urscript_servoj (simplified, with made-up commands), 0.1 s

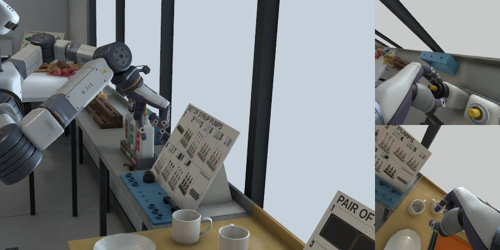R joints 113 92 -77 118 90 -89 27, 419 -424 313, 0 1 -100, 100 0 0, 11, tips 15 28 124, 15 65 125, 7 43 74, -10 40 66, -22 39 59. L joints 121 54 -121 97 70 -84 93, 601 385 201, 0 0 -100, -62 -79 0, 33, tips 16 -23 124, 24 -70 125, 6 -71 125, -10 -42 56, -22 -42 51. Torso joints 626. Base. Camera 37 -1600 659, 36 90 -25, 93 -37 4
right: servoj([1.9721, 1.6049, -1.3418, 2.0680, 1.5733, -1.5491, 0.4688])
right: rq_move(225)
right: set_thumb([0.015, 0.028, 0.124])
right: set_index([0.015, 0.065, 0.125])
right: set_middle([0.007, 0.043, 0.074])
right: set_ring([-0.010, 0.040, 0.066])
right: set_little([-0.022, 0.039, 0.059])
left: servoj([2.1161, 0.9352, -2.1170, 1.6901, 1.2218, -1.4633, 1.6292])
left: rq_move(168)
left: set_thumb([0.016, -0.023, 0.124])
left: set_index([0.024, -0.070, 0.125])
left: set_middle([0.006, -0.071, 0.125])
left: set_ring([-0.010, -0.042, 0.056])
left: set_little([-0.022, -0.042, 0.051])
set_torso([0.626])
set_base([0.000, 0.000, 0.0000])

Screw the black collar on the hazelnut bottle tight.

right: servoj([1.9718, 1.6022, -1.3422, 2.0675, 1.5715, -1.5497, 0.4703])
right: rq_move(224)
right: set_thumb([0.015, 0.027, 0.124])
right: set_middle([0.007, 0.044, 0.074])
right: set_little([-0.021, 0.039, 0.060])
left: servoj([2.1208, 1.0657, -2.0927, 1.7430, 1.2232, -1.2326, 1.2291])
left: rq_move(208)
left: set_thumb([0.017, -0.046, 0.117])
left: set_index([0.023, -0.059, 0.123])
left: set_middle([0.006, -0.060, 0.122])
left: set_ring([-0.010, -0.043, 0.056])
left: set_little([-0.021, -0.041, 0.051])
set_base([0.000, 0.000, -0.0002])
